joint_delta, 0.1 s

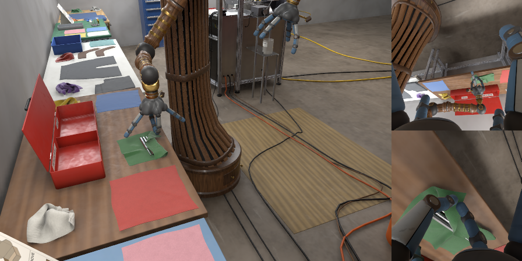R joints -38 -39 88 99 39 -96 -12, 168 -756 885, 0 0 -100, 85 -53 0, 2, tips 0 -10 180, 146 0 157, 0 12 180, -146 0 158. L joints -1 84 -82 79 101 -89 -111, 561 -263 1241, -29 -18 -94, 94 -22 -25, 195, tips 0 110 179, 146 0 157, 0 -110 179, -146 0 157. Torso joints 532. Base. Camera 984 -1693 1599, -46 73 -51, 86 51 -3

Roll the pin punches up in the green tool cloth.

R501494497501506501482504t500498499i500500500m500500499r500500500 Lt500500500i500500501
